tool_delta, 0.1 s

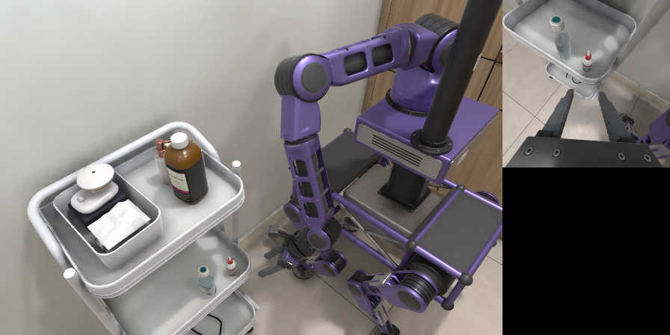R -4 877 535, -57 81 17, 30 1 95, 48. Camera 1404, -3 69 73, 100 5 0

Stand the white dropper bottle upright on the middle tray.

R485501483500503500500
